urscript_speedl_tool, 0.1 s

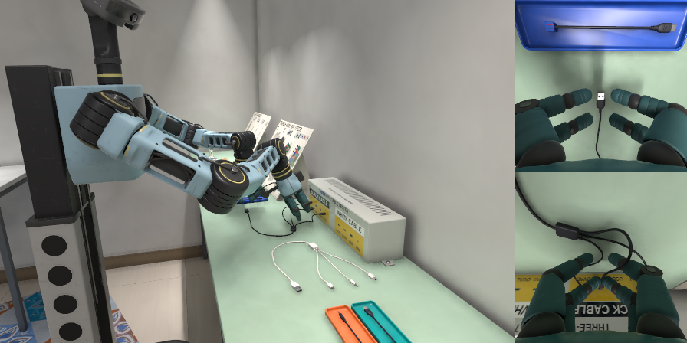R 127 389 1000, 41 91 10, -23 0 97, 19, tips 19 -18 131, 19 17 131, -19 9 128, -19 -8 128. L -55 402 1133, 0 100 0, 98 0 22, 20, tips 19 19 109, 19 -18 109, -19 -18 109, -19 18 109. Base. Camera 430, -1 25 97, 100 3 0

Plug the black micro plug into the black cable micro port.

speedl(in_tool([-0.003, -0.003, 0.006, 0.00, 0.00, 0.00]), a=5) # right
rq_move(211) # right
set_thumb([0.000, 0.000, 0.000]) # right
set_index([0.000, 0.000, 0.000]) # right
set_middle([0.000, 0.000, 0.000]) # right
set_ring([0.000, 0.000, 0.000]) # right
speedl(in_tool([0.000, 0.000, 0.000, 0.00, 0.00, 0.00]), a=5) # left
rq_move(209) # left
set_thumb([0.000, 0.000, 0.000]) # left
set_index([0.000, 0.000, 0.000]) # left
set_middle([0.000, 0.000, 0.000]) # left
set_ring([0.000, 0.000, 0.000]) # left
set_base([0.000, 0.000, 0.00])
